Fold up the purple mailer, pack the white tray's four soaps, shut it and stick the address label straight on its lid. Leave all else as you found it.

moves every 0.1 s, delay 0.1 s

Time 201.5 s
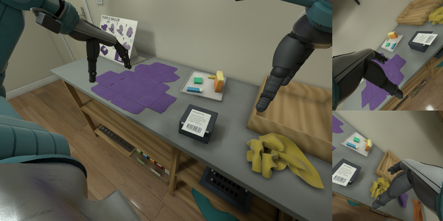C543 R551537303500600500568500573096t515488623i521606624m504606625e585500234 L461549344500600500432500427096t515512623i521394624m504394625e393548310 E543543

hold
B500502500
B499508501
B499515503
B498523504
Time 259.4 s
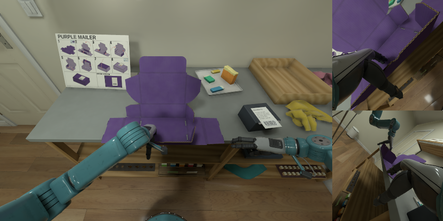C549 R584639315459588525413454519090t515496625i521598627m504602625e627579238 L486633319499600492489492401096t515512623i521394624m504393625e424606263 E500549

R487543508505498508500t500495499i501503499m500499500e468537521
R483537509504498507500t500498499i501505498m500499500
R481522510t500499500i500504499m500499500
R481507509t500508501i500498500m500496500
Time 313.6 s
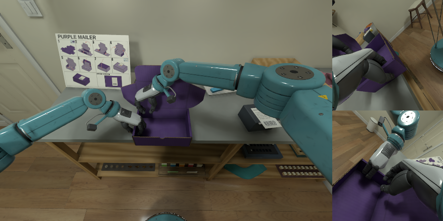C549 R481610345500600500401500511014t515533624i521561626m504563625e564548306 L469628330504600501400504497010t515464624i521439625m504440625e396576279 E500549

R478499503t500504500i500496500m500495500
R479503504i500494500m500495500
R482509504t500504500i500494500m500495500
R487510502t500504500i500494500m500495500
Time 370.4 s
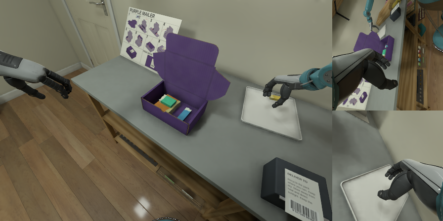C549 R610597351500600499504501600049t515515624i521579625m504579625e632539258 L419568324497597523401500486050t515485624i521421626m504420625e374556257 E500549

R544509533500513499500
R544509533500513499500
R543509531501512499500
R541508530501511499500
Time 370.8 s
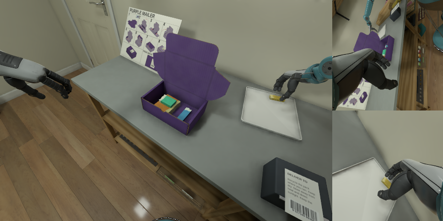C549 R628601365500600499523501597049t515515624i521579625m504579625e627541268 L419568324497597523401500486050t515485624i521421626m504420625e374556257 E500549

R534507526501510499500
R519504515
hold
hold
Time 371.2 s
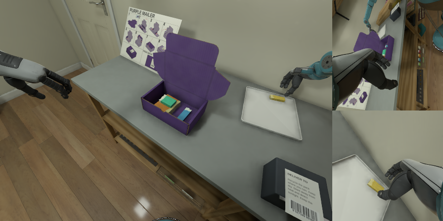C549 R640603373500600499533501594049t515515624i521579625m504579625e618544280 L419568324497597523401500486050t515485624i521421626m504420625e374556257 E500549

hold
hold
R500500501
R499505500t500504500i500496500m500497500
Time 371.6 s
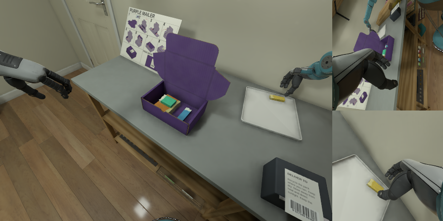C549 R640603373501600500533500594049t515515624i521579625m504579625e618544280 L419568324497597523401500486050t515485624i521421626m504420625e374556257 E500549

R494519499t501503500i500499500m500499500e499504501
R491530499t500501500
R493529499m500500501
R497522499t500504500i500497500m500499500
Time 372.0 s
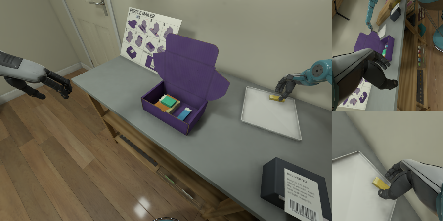C549 R637612373501600500533500594046t515517624i521578625m504578625e617546281 L419568324497597523401500486050t515485624i521421626m504420625e374556257 E500549

R500511500t500502500i500497500m500497500
R500506499t500503500i500498500m500501500
Rt500507499i500496499m500499500
Rt501508499i500495499m500499500
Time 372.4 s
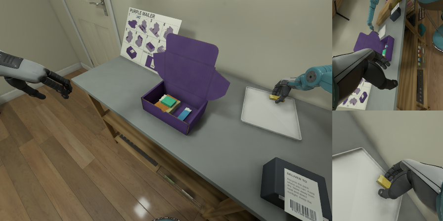C549 R637615373501600500533499594040t515520624i521575625m504574624e616549281 L419568324497597523401500486050t515485624i521421626m504420625e374556257 E500549

Rt501511498i500493499m500498500
Rt501509498i500494499m500497500
Rt500508499i500494500m500497501
Rm500497500
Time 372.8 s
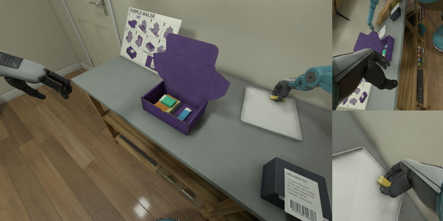C549 R637616373501600500533500594024t516530622i521569624m504570624e616549281 L419568324497597523401500486050t515485624i521421626m504420625e374556257 E500549

R500500500t500506499i499495499m500497500
Rt500507499i499493499m500496500
hold
Rt501508498
Rt501509498i500493499m500496499
hold
Ri500492498m500496499
R500489499
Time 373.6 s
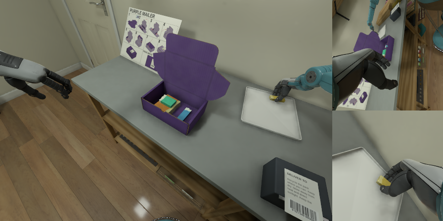C549 R637615373501600500533500594022t516531623i521567625m504568625e616549281 L419568324497597523401500486050t515485624i521421626m504420625e374556257 E500549

R499474499
R489468492500497501500
R475475483500493501500
R465482474500490500500
